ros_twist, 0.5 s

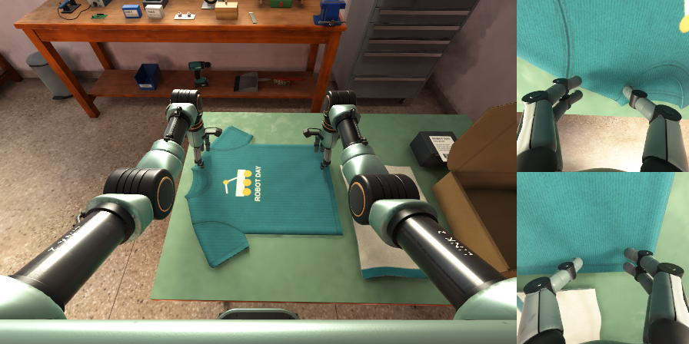R 655 -225 28, 0 0 -100, 100 0 0, 59, tips 0 -39 145, 12 37 146, -12 37 146. L 660 200 28, 0 0 -100, -100 0 0, 59, tips 0 38 146, 12 -38 146, -12 -38 146. Base. Head 0 54. Camera 128 0 675, 58 0 -81, 0 -100 0

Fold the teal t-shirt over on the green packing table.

right_twist: {linear: {x: -0.001, y: -0.009, z: -0.013}, angular: {x: 0.00, y: 0.00, z: 0.00}}
right_gripper: {position: 0.055}
right_thumb: {thumb_x: 0.000, thumb_y: -0.002, thumb_z: 0.000}
right_index: {index_x: 0.000, index_y: -0.002, index_z: 0.000}
right_middle: {middle_x: 0.000, middle_y: -0.002, middle_z: 0.000}
left_twist: {linear: {x: 0.003, y: -0.010, z: -0.014}, angular: {x: 0.00, y: 0.00, z: 0.00}}
left_gripper: {position: 0.055}
left_thumb: {thumb_x: 0.000, thumb_y: 0.002, thumb_z: 0.000}
left_index: {index_x: 0.000, index_y: 0.002, index_z: 0.000}
left_middle: {middle_x: 0.000, middle_y: 0.002, middle_z: 0.000}
cmd_vel: {linear: {x: 0.000, y: 0.000}, angular: {z: 0.000}}
head: {pan: 0.00, tilt: 0.00}
